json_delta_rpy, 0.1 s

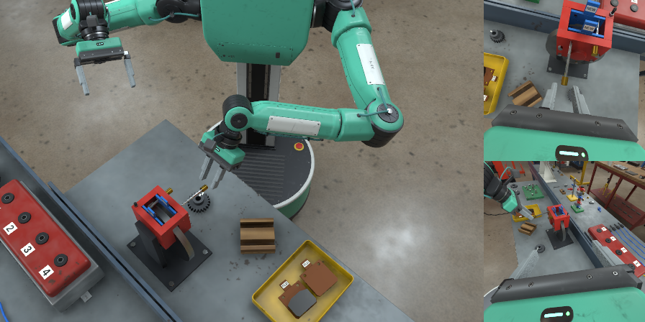R 441 -358 375, 77 36 -53, 53 -82 22, 110. L 611 -78 232, 41 -32 -85, -60 -80 1, 30. Base. Camera 1219 79 1228, -56 -6 -83, -11 99 0

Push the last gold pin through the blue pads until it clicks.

{"left": {"position": {"x": 0.9, "y": -1.5, "z": -3.0}}}
